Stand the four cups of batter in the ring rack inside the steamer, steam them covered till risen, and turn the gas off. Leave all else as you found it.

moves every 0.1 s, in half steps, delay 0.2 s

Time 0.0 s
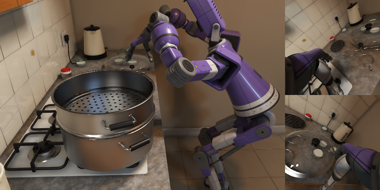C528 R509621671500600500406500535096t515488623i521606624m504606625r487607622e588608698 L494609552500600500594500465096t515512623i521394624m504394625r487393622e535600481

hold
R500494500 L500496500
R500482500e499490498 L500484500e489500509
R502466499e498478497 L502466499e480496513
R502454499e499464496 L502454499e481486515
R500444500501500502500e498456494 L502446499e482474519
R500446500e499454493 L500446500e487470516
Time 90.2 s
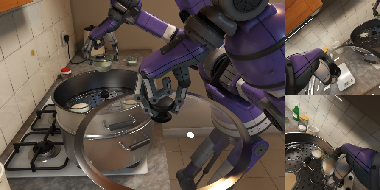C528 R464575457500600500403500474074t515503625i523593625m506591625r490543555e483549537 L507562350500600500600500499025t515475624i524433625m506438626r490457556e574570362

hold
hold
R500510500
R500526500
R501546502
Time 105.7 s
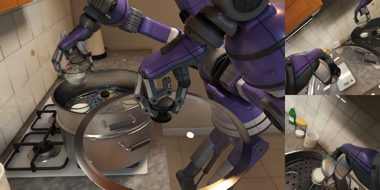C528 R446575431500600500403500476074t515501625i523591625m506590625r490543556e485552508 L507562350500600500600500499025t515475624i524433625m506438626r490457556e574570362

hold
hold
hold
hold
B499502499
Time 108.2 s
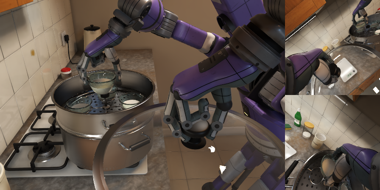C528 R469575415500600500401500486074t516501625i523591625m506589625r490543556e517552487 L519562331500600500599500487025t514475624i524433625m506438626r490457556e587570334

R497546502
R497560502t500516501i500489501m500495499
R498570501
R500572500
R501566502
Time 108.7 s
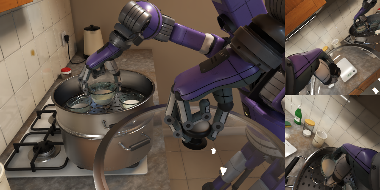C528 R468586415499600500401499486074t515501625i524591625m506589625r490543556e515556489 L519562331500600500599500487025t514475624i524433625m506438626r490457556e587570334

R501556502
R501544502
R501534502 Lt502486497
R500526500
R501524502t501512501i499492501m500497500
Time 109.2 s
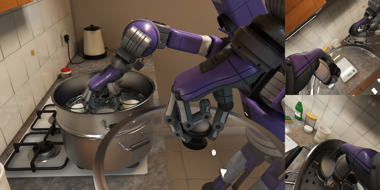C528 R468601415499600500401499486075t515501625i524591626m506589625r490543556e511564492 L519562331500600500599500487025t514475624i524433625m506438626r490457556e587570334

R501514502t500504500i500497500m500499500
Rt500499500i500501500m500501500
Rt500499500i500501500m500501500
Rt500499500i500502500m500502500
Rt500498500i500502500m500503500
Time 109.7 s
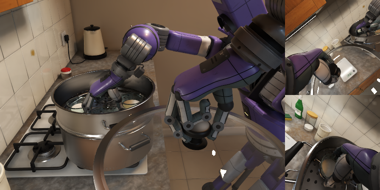C528 R468605415499600500401499486078t515499625i524593625m506590625r490543556e511567492 L519562331500600500599500487025t515475624i524433625m506438626r490457556e587570334

Rt500495500i500506500m500507500r500499501
Rt500491499i499505501m500511500r500499505
Rt500494499i499505500r500497506
Rt500499500i499503500m500505500r500498506
Rt500501500r500499505
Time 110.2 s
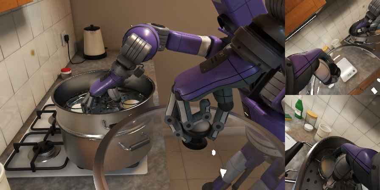C528 R468605415499600500401499486094t515491624i524600626m507600625r490542559e511567492 L519562331500600500599500487025t515475624i524433625m506438626r490457556e587570334

hold
hold
R501484502r500500501 L497494512
R501464502r500500501 L491494527500498500500
R501434502 L484494548500496500500
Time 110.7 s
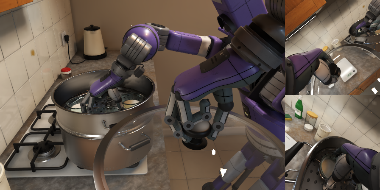C528 R468605415500600500401500486095t515492624i523601626m507602625r490540565e511567492 L519562331500600500599500487025t515475624i524433625m506438626r490457556e587570334

R501418504t500505500m500497500 L481492563500494500500
R504410525t500510500i500495499m500491500 L475492581500492500500
R507420551t500514500i500491499m500488500 L469494596501492502500
R509448579t500513500i500491499m500488500 L465494607501492502500
R511480598t500513500i500490500m500488500 L464492610500490500500e464476516
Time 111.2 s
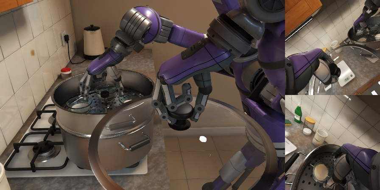C528 R469587418499600500401499486084t515498624i523598626m506597625r490540566e513558492 L514562346501600500600499492025t515475624i524433625m506438626r490457556e585570335

R513496610t500507500i500488500m500490500 L464494610500490500500
R514498611t500505500i500494500m500495500 L466492608501490502500
R513500610i500495500m500496500 L465494607503490500500
R513500607t500502500i500499500m500499500 L465494604502490499500
R513500610t500507500i500496500m500496500r500500499 L465496607500492500500e441462544
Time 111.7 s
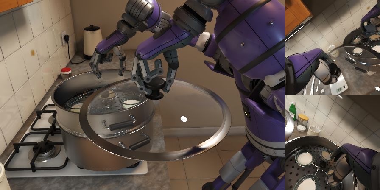C528 R471582447499600500401499486055t515513624i523583625m506582625r490540566e514557521 L503562377500600500600500502025t515475624i524433625m506438626r490457556e571563341

R514500608t500501500i500499500m500499500r501500500 L465494607501492502500e443460550
R515500610t500499500i500499500r500500501 L466492606501490502500e442462556
R514500608m500501500r500500501 L467494600500490500500e443466560
R513500607 L472494588500492500500e452468558
R513504607 L477494574501494502500
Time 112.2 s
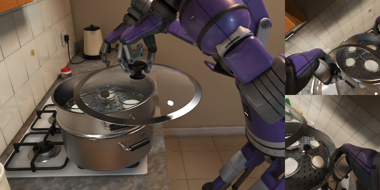C528 R474582472499600500401499486051t515515624i523581625m506580625r490540566e520561541 L494562401501600500600499509025t515475624i524433625m506438626r490457556e558555351

R512512605 L484492551501496502500
R513524604 L489494534501496502500
R512544593 L495494517
R510562584
R510576574
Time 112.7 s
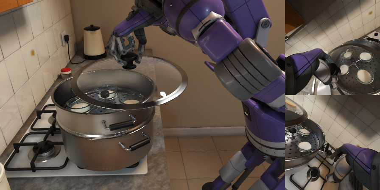C528 R477586500499600500401499486052t515513624i523581625m506580625r490540566e533569561 L489562417500600500599500514025t515475624i524433625m506438626r490457556e548550363

R509580569
R509582569
R509584569
R509584567
R508584565
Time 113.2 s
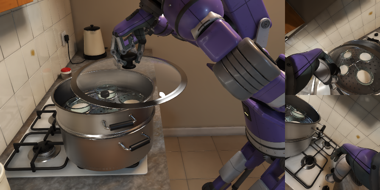C528 R479606519500600500401500486052t515513624i523581625m506580625r490540566e550581575 L489562417500600501599500514025t515475624i524433625m506438626r490457556e548550363

R508586565
R508584562
R507588551
R506586536
R502570519
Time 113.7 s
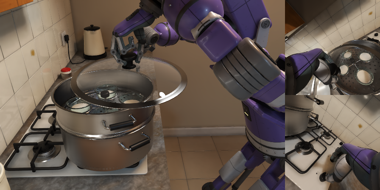C528 R481631537500600500401500486052t515513624i523581625m506580625r490540566e568586582 L489562417500600501599500514025t515475624i524433625m506438626r490457556e548550363

R501548507
R501524502
hold
hold
hold
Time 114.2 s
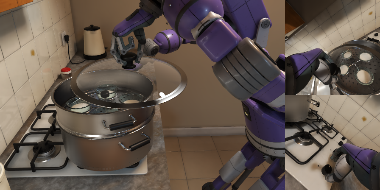C528 R481642539500600500401500486052t515513624i523581625m506580625r490540566e570587582 L489562417500600501599500514025t515475624i524433625m506438626r490457556e548550363

hold
hold
hold
hold
hold
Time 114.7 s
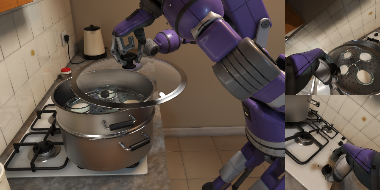C528 R481642539500600500401500486052t515513624i523581625m506580625r490540566e570587582 L489562417500600501599500514025t515475624i524433625m506438626r490457556e548550363

R499500498 Lt500486497i499508498
hold
hold
hold
L493496508
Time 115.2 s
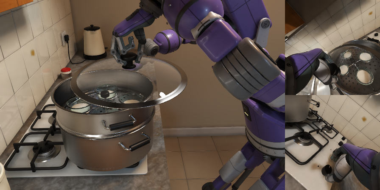C528 R481642539500600500401500486052t515513624i523581625m506580625r490540566e569587582 L489562417500600501599500514025t514475624i524433625m506438626r490457556e548550363

L482496516
L465498530
L453500540
L438502554
L430502560
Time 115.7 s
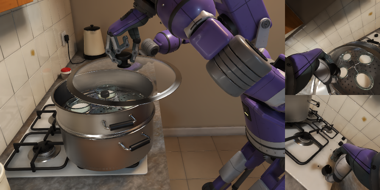C528 R481642539500600500401500486052t515513624i523581625m506580625r490540566e569587582 L484562421500600500599499514025t514475624i524434625m506438626r490457556e545549367

L433506558498500501500e466494570
L443510550e473498562
L465524533e482508532
L484536515e490518503
L495538504e496518488
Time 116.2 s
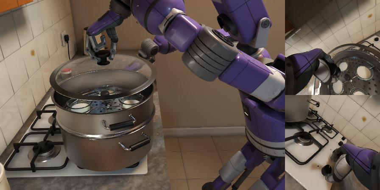C528 R481642539500600500401500486052t515513624i523581625m506580625r490540566e569587582 L467566435501600500599499514025t514475624i524434625m506438626r490457556e535549383

L499532498e497516487
L502528499t502486497i498508498e497516487
L503522500e500512487
L503518500e498508494
L501518502t501490498i499506499m500504499e499506496
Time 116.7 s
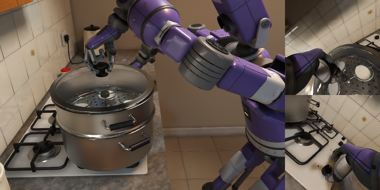C528 R481642539500600500401500486052t515513624i523581625m506580625r490540566e569587582 L466576435500600500599500514025t514475624i524433625m506438626r490457556e533553382

L501510502t500496500i500502500m500501500
Lt500501500i500499500m500499500
Lt500502500i500499500m500498500
Lt500502500i500499500m500498500
Lt500503500i500498500m500497500
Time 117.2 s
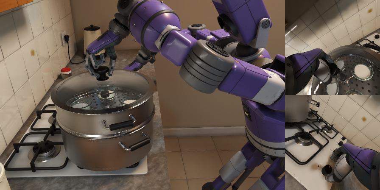C528 R481642539500600500401500486052t515513624i523581625m506580625r490540566e569587582 L466579435500600500599500514027t515476625i524432626m506437626r490457556e533555381

Lt500505500i500494500m500493500r500501502
Lt500510500i500489500m500485500r500501505
Lt500514500i500486500m500482500r500503506
Lt500512500i500488500m500484500r500502506
Lt501507499m501491499r500501505
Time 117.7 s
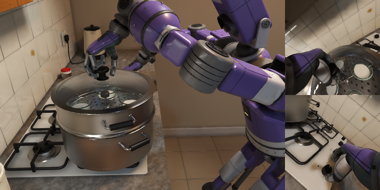C528 R481642539500600500401500486052t515513624i523581625m506580625r490540566e569587582 L466579436500600500599500514044t514484625i524424626m506426626r490458559e533555381

Lt501502500r500500504
hold
hold
hold
hold
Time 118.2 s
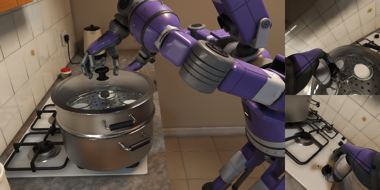C528 R481642539500600500401500486052t515513624i523581625m506580625r490540566e569587582 L466579436500600500599500514064t515493625i524414626m507414625r490460566e533555381

hold
hold
hold
hold
hold
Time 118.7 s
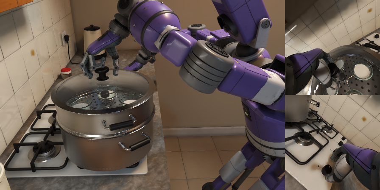C528 R481642539500600500401500486052t515513624i523581625m506580625r490540566e569587582 L466579436500600500599500514064t515493625i524414626m507414625r490460566e533555381

hold
L499500498
hold
hold
hold
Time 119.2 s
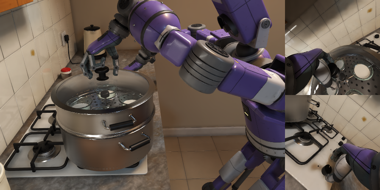C528 R481642539500600500401499486052t515513624i523581625m506580625r490540566e569587582 L466579435500600500599500514064t515493625i524414626m507414625r490460566e533555381

L498486501
L500468500
L502450499
L501440492
L504444463
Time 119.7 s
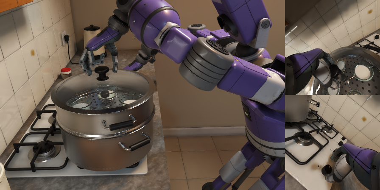C528 R481642539500600500401500486052t515513624i523581625m506580625r490540566e569587582 L466575435500600500599500514064t515493625i524414626m507414625r490460566e533554382

L509454434
L512458412
L513458403e533490448
L513460406e534490453
L513462413e530492461
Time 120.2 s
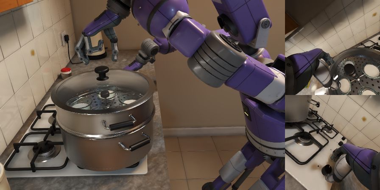C528 R481642539499600500401499486052t515513624i523581625m506580625r490540566e569587582 L468562421500600500599500514064t515493625i524414626m507414625r490460566e538550378

L509474434
L505482455
L502490480
hold
L500500500
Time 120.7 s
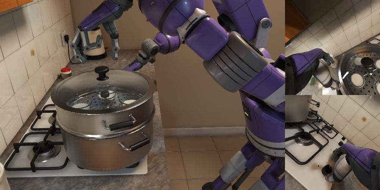C528 R481642539500600500401500486052t515513624i523581625m506580625r490540566e569587582 L471554404500600500599500514064t515493625i524414626m507414625r490460566e544548369

hold
hold
hold
hold
R500510500t500501500i500499500m500499500
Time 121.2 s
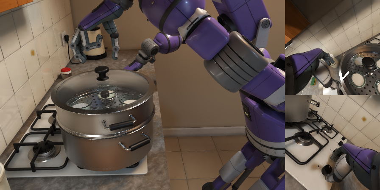C528 R481642539499600500401499486052t515513624i523581625m506580625r490540566e569587582 L471554403500600500599500514064t515493625i524414626m507414625r490460566e544548369

R501522502
R500534503
R500538503
R498534501
R500528500
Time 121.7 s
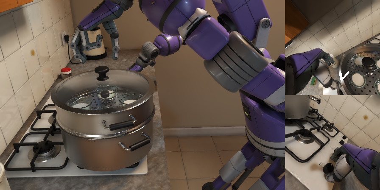C528 R481647539500600500401500486051t515514624i523580625m506579625r490540566e569588582 L471554403500600500599500514064t515493625i524414626m507414625r490460566e544548369

R500514500
hold
R500500500
Rt500505500i500495500m500495500
hold
